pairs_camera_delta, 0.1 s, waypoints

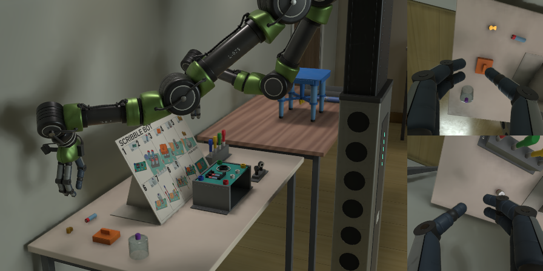R -34 -89 2281, 6 96 27, 5 27 -96, 26, tips 0 -22 145, 12 21 147, -12 21 147. L -369 149 1587, 3 95 32, 32 -31 89, 30, tips 0 24 145, 12 -23 147, -12 -23 147. Base. Camera 1579, -2 -95 -32

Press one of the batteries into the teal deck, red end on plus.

R: position x=-24 y=+37 z=-21 rotation rx=-2.1 ry=-15.3 rz=-5.9 grip=+1 thumb thumb_x=+0 thumb_y=+0 thumb_z=+1 index index_x=+0 index_y=+0 index_z=+0 middle middle_x=+0 middle_y=+0 middle_z=+0 | L: position x=-1 y=-1 z=+0 grip=+1 thumb thumb_x=+0 thumb_y=+0 thumb_z=+0 index index_x=+0 index_y=-1 index_z=+0 middle middle_x=+0 middle_y=-1 middle_z=+0 | base forward=+0 left=+0 turn_left=+0.0
